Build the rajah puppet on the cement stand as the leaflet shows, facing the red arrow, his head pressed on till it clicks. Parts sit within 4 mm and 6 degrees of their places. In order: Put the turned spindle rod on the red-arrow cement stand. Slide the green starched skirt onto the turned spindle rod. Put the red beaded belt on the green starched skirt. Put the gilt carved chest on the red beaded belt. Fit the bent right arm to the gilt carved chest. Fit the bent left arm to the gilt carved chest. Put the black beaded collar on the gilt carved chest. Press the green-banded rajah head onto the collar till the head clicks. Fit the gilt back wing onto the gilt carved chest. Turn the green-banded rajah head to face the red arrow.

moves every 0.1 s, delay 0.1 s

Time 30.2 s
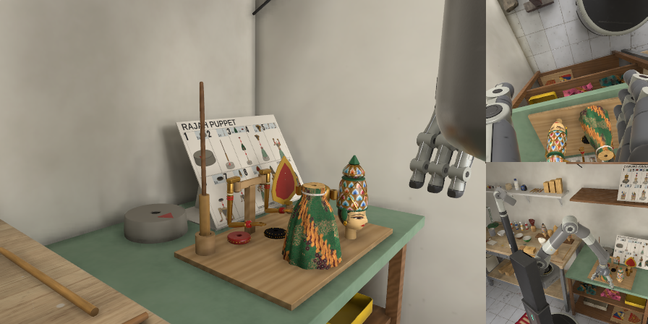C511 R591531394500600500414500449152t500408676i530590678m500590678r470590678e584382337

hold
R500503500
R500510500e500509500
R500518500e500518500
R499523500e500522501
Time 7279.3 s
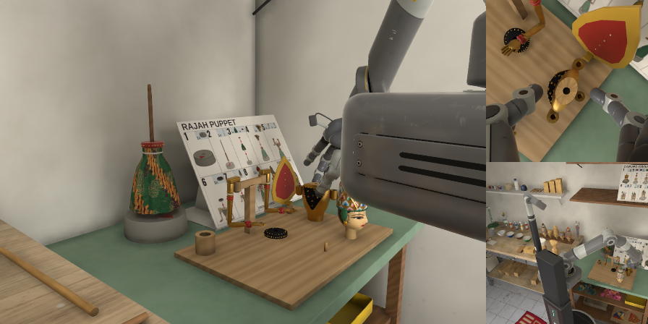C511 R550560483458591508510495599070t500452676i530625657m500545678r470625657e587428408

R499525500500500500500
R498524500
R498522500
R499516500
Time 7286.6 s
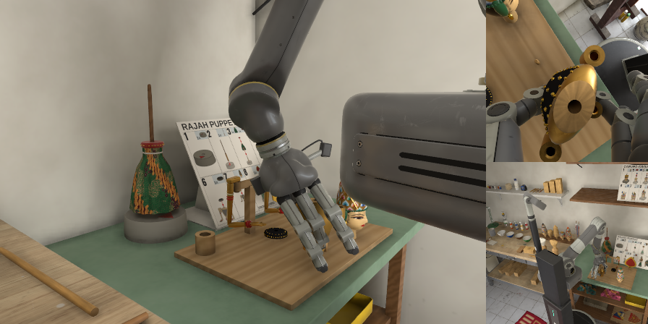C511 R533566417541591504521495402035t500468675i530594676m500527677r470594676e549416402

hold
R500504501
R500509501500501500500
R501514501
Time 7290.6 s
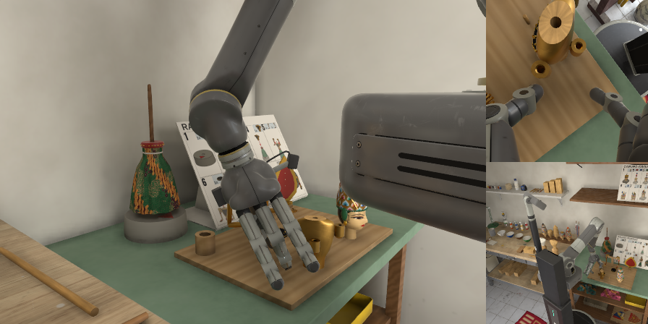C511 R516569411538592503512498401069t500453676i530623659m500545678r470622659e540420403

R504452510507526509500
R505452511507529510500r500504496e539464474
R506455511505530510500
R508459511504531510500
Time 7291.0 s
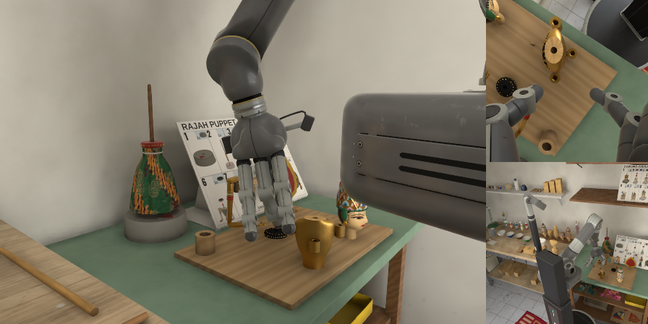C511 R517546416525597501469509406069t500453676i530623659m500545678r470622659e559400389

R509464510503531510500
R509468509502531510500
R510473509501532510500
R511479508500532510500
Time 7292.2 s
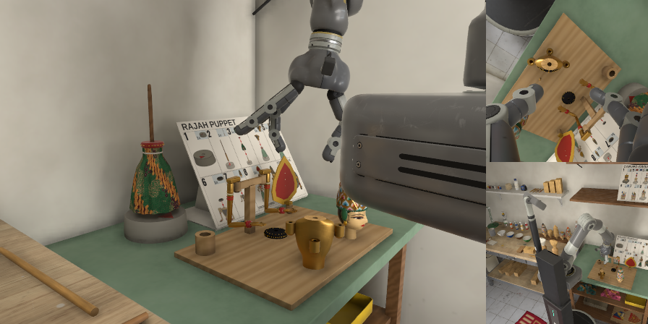C511 R531525424478597492405480524069t500453676i530623659m500545678r470622659e584388369

R514518499490530508500
R514522497488529507500
R514527496486528507500
R513530496486528507500
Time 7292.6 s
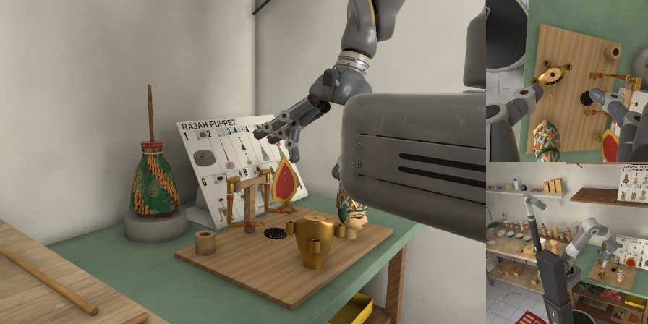C511 R536532423465593490425478563069t500453676i530623659m500545678r470622659e591393373

R512532495486527506500
R511532493486525505500
R508525494489518504500
R506517496493512503500
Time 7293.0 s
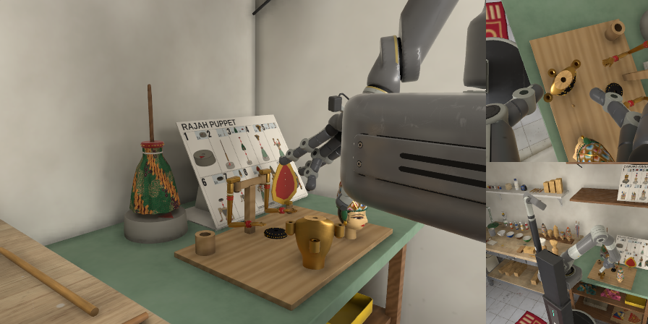C511 R541546420451586488460490591069t500453676i530623659m500545678r470622659e603404382

R503508498497506501500
hold
hold
R499503500
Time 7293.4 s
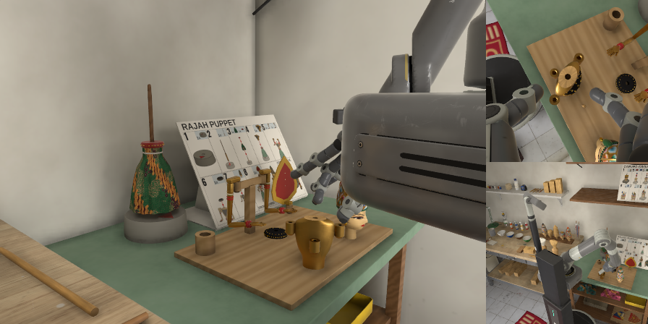C511 R543551419447584488471495596069t500453676i530623659m500545678r470622659e607408384

R498508499
R496515499
R494519499500499500500
R493522499
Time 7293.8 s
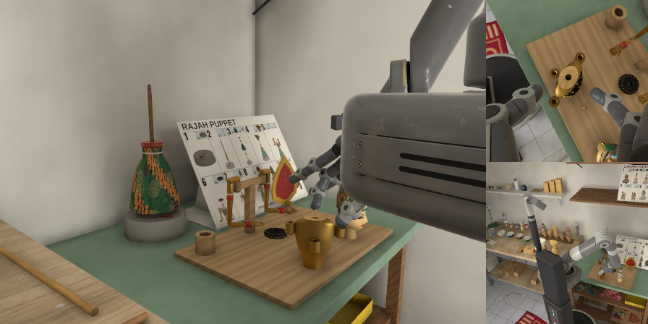C511 R541556419447584488470495595069t500453676i530623659m500545678r470622659e607413389

R493524498
R493524498500500500500
R492524498
R493523499500499500500
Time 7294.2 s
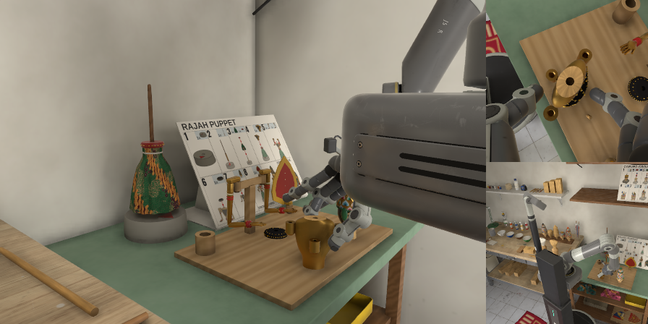C511 R538565418447584487469496595069t500453676i530623659m500545678r470622659e608420394

R494521499
R495515499
R497509499
R499504500
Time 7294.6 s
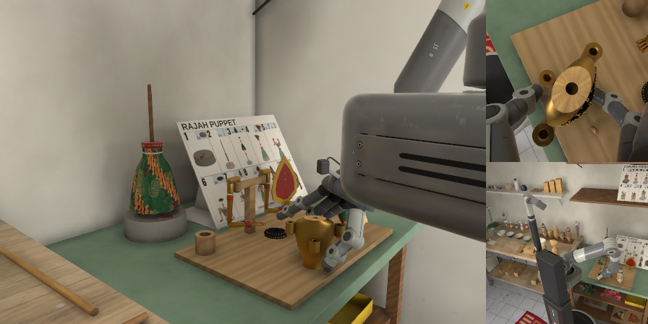C511 R536574418447584486468496595069t500453676i530623659m500545678r470622659e608428400

hold
hold
Rt500504500i500502498m500496500r500503498
Rt500505500m500495500
Rt500505500
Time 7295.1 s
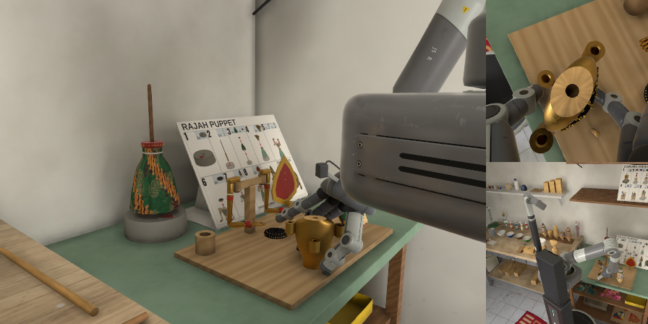C511 R535575418447584486469496595068t500453676i530623659m500544678r470623659e608429400

Rt500505500m500495500
Rt500505500m500495500
Rt500505500
Rt500505500m500495500
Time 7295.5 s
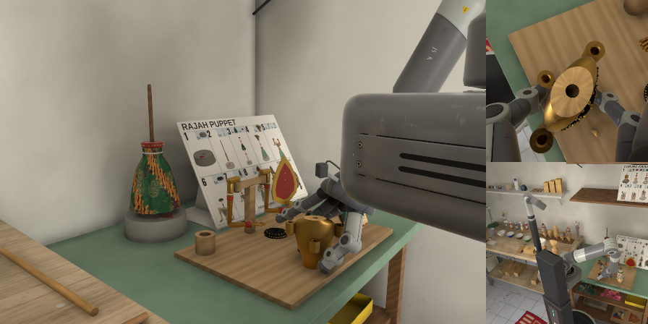C511 R535575418447584486469496595055t500459676i530622660m500538678r470624657e608429400

Rt500505500m500495500
Rt500505500
Rt500505500m500496500
Rt500505500m500496500
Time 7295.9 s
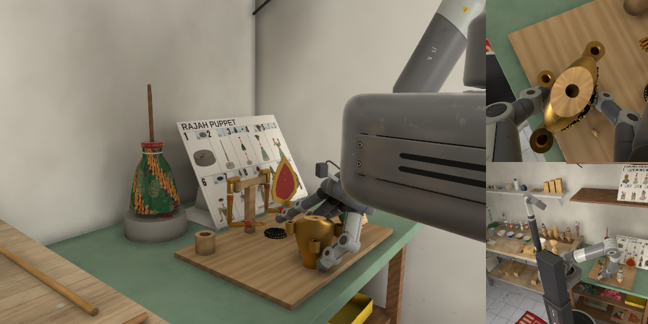C511 R535575418447584486469496595046t500464676i530622660m500533678r470625657e608429400

Rt500505500m500496500
Rt500505500m500501500
Rt500506498i500501499m500490497r500498502
Rt500513496i500498502m500479493r500493506
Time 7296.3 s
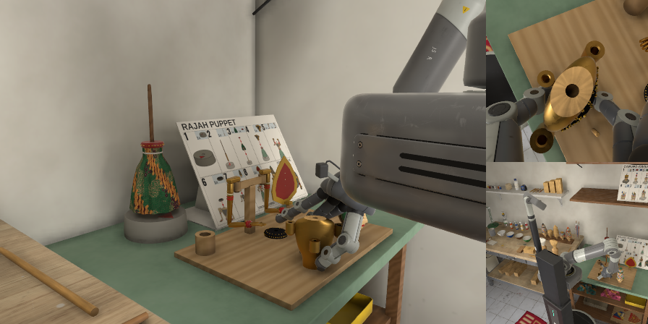C511 R535575418447584486469496595040t500468676i530622660m500532678r470625657e608429400

Rt500518494i500494505m500469489
Ri500492506m500471490r500492506
Rt500519494i500492506m500471490r500492506
Ri500494504r500492506
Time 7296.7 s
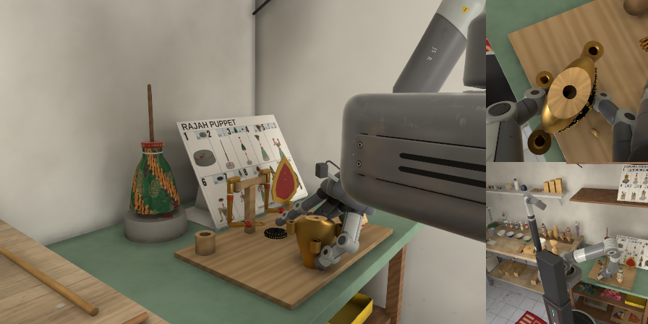C511 R535575418447584486469496595036t500469676i530611668m500529677r470615664e608429400

Ri500498501r500492505
Rr500492505
Ri500502498r500492505
R500498500r500492505
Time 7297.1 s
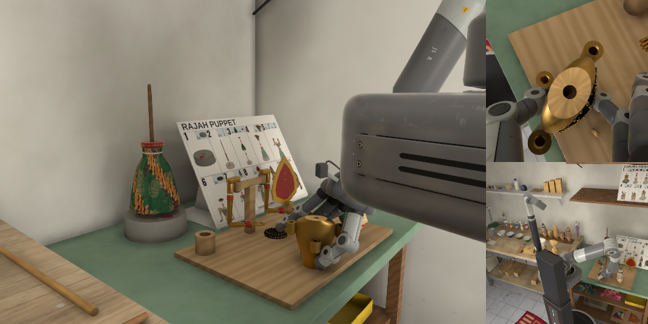C511 R535575418447584486469496595036t500469676i530603673m500529677r470606671e608429400

R500495500r500492505
R499489500500501500500
R497482502500502500500
R490474507500506500500
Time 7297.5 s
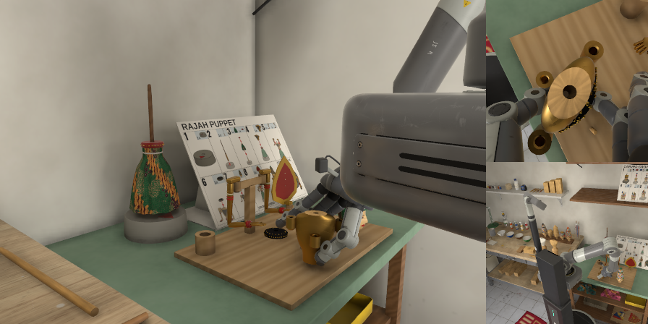C511 R535572418447584487470496595036t500469676i530602674m500529677r470598675e607427399

R482467513500511500500r500500499
R475464517500514500500
R471463519500516500500
R470462520500518501500i500506496r500497501
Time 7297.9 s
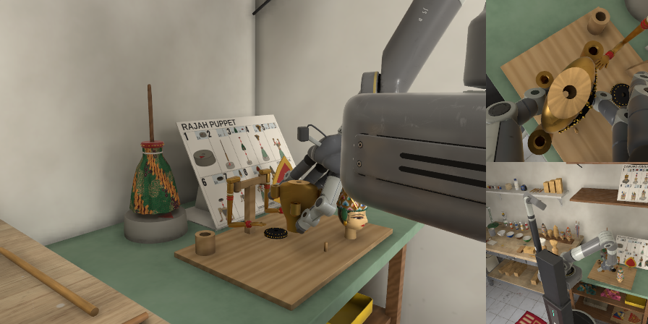C511 R525555426446584498490496599036t500469676i530602674m500529677r470598675e600412392

R470462520500518501500
R471463520500517500500
R469464520501517500500
R469465520501518501500
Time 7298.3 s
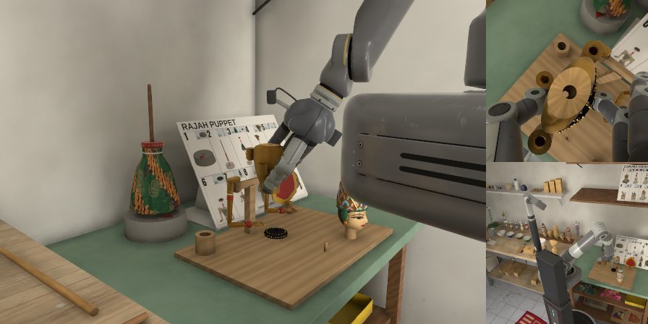C511 R513540434447584511514496599036t500469676i530603674m500529677r470595676e592403387

R470465520500518501500
R470465521500517500500
R470467521501517500500e459480478
R473471517501515500500e466486480
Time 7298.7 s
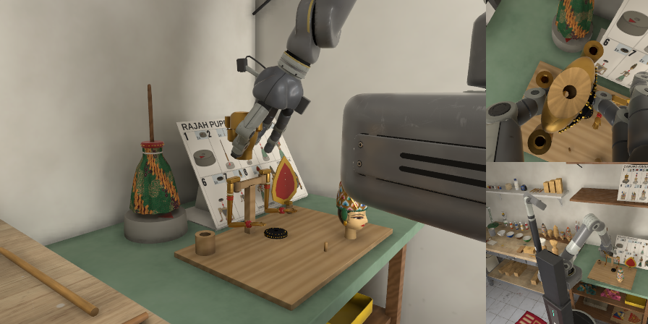C511 R500525444452584525541496591036t500469676i530603674m500529677r470595676e575392378

R478475515501513500500e469489482
R479477515501512500500e470491483
R479478514500512500500e471493483
R481479513500512500500e471495483
